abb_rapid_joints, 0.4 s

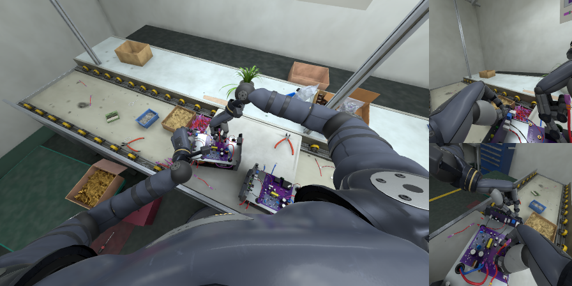R joints 53 43 -67 98 91 -69 -15, 437 -114 188, -40 -1 -92, 36 92 -17, 0, tips 15 36 124, 16 58 126, 6 44 74, -10 40 66, -21 39 60. L joints 23 25 -70 117 -38 -72 107, 483 -3 208, 57 -41 -71, -82 -34 -46, 0, tips 17 -44 124, 16 -54 126, 7 -45 65, -10 -42 58, -21 -41 53. Torso joints 761. Base. Head -13 60. Camera 115 -15 731, 49 -11 -86, -23 -97 0
T_ROB_R: MoveAbsJ [52.6,43.5,-66.7,98.5,90.9,-69.3,-15.2], vmax, fine, tool0;
T_ROB_R: g_MoveTo 0.0;
T_ROB_R: Set_thumb [15.2,36.0,124.2];
T_ROB_R: Set_index [15.7,57.9,125.8];
T_ROB_R: Set_middle [6.3,43.7,73.9];
T_ROB_R: Set_ring [-10.0,40.1,66.1];
T_ROB_R: Set_little [-21.0,38.6,60.1];
T_ROB_L: MoveAbsJ [22.9,25.5,-70.1,117.1,-37.7,-71.6,107.1], vmax, fine, tool0;
T_ROB_L: g_MoveTo 0.0;
T_ROB_L: Set_thumb [16.8,-44.0,123.7];
T_ROB_L: Set_index [16.2,-54.2,125.7];
T_ROB_L: Set_middle [6.6,-44.8,65.4];
T_ROB_L: Set_ring [-9.8,-42.1,58.1];
T_ROB_L: Set_little [-21.2,-41.3,52.9];
Set_torso [760.8];
Set_base [0.0,0.0,0.0];
Set_head [-13.1,59.6];

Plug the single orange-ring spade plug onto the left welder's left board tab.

T_ROB_R: MoveAbsJ [52.6,43.4,-66.7,98.4,90.9,-69.3,-15.3], vmax, fine, tool0;
T_ROB_R: Set_thumb [15.2,40.5,124.3];
T_ROB_R: Set_index [16.8,51.6,125.9];
T_ROB_R: Set_middle [6.3,43.7,74.0];
T_ROB_R: Set_ring [-10.0,40.1,66.0];
T_ROB_R: Set_little [-21.1,39.1,59.7];
T_ROB_L: MoveAbsJ [22.9,25.5,-70.0,116.8,-37.6,-71.4,107.2], vmax, fine, tool0;
T_ROB_L: g_MoveTo 0.6;
T_ROB_L: Set_thumb [15.6,-49.3,121.9];
T_ROB_L: Set_index [17.6,-46.8,123.3];
T_ROB_L: Set_middle [6.6,-44.3,65.7];
T_ROB_L: Set_ring [-9.8,-42.2,57.7];
T_ROB_L: Set_little [-20.8,-41.4,53.0];
